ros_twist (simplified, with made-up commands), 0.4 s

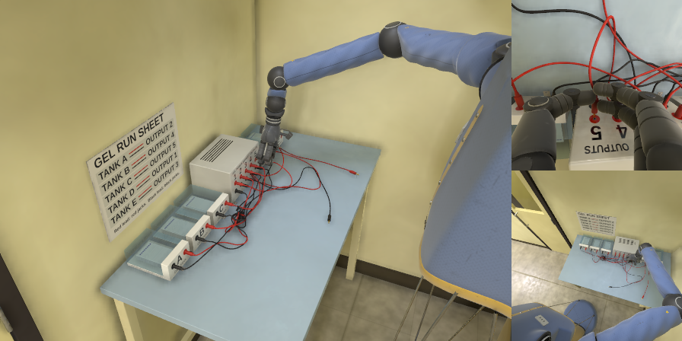R 850 -432 83, 8 12 -99, -10 99 11, 0, tips 0 -13 159, 15 4 159, -15 11 160. Base. Camera 136 843 1016, 43 -71 -55, -86 -51 -2

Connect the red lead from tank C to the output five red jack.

twist: {linear: {x: 0.020, y: 0.001, z: 0.000}, angular: {x: 0.00, y: 0.00, z: 0.00}}
gripper: {position: 0.001}
thumb: {thumb_x: 0.000, thumb_y: 0.000, thumb_z: 0.000}
index: {index_x: 0.000, index_y: 0.000, index_z: 0.000}
middle: {middle_x: 0.000, middle_y: 0.000, middle_z: 0.000}
cmd_vel: {linear: {x: 0.000, y: 0.000}, angular: {z: 0.000}}
